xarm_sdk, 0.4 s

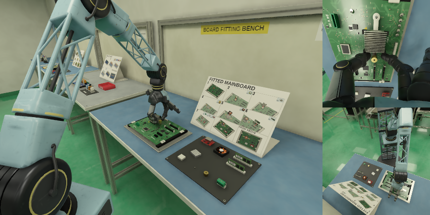R 739 -68 55, 0 0 -100, 85 -53 0, 26, tips 0 -27 176, 30 124 157, 0 23 178, -30 125 157. Base. Camera -105 -378 527, 86 30 -41, 31 -95 -5
arm.set_servo_cartesian([739.5, -68.1, 55.1, -179.9, 0.1, 57.8])
arm.set_gripper_position(146)
arm.move_thumb(0.0, -26.7, 176.0)
arm.move_index(30.3, 124.3, 157.1)
arm.move_middle(0.0, 22.8, 177.8)
arm.move_ring(-30.3, 124.8, 156.8)
base.move(0.0, 0.0, 0.0)

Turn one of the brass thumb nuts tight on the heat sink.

arm.set_servo_cartesian([710.2, -74.3, 56.4, -180.2, 0.0, 57.7])
arm.set_gripper_position(79)
arm.move_thumb(0.0, -25.1, 175.6)
arm.move_middle(0.0, 22.0, 178.0)
arm.move_ring(-30.3, 125.1, 156.3)
base.move(0.1, 0.0, 0.0)
